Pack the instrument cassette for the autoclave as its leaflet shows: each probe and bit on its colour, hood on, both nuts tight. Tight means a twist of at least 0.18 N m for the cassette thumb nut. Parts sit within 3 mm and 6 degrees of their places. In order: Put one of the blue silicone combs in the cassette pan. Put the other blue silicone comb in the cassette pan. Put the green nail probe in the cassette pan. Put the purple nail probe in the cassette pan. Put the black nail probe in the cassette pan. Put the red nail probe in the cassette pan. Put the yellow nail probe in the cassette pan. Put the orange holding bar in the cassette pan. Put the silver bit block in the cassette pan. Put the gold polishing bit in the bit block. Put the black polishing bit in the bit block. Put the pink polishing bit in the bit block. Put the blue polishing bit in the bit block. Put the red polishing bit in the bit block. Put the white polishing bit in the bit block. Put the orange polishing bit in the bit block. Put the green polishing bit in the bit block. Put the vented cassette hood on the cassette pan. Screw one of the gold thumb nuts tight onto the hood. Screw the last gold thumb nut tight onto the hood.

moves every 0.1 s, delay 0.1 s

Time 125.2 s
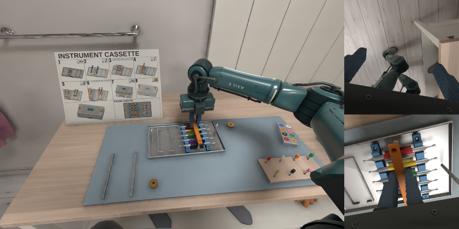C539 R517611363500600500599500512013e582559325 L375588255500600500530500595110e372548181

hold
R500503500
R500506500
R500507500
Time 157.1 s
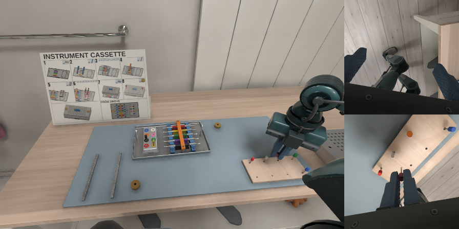C539 R566601325500600500587500450008e623537276 L375588255500600500530500595110e372548181

R440497522500488500500
R439497522501486500500
R439496522500486500500
R439496522500486500500e454521555
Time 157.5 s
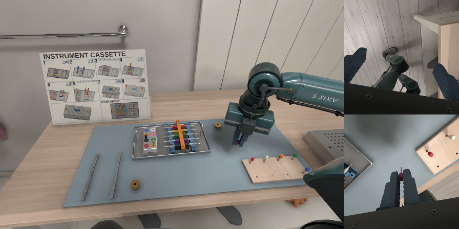C539 R540600334500600500595500468008e609551305 L375588255500600500530500595110e372548181

R440497521501486501500e451514547
R440496522501485501500e446509542
R439496522500486500500
R440497521500487500500
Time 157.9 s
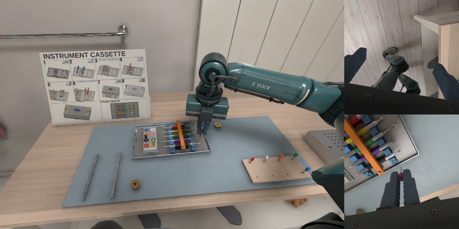C539 R514598344500600500599500489008e585555324 L375588255500600500530500595110e372548181

R440497521501487501500
R440498521501488501500
R445502520501491501500
R452506518501493501500
